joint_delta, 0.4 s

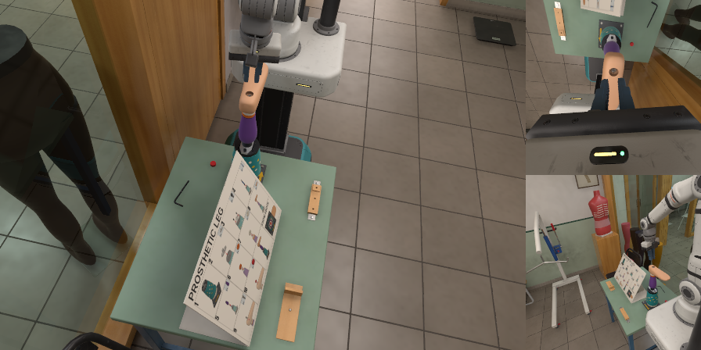R joints 0 0 127 -4 61 -9, 390 -15 457, -12 -5 -99, 19 -98 3, 14. Torso joints 596. Base. Camera 1109 108 1105, -56 -5 -82, -19 98 6

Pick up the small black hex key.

R500499501500500500486
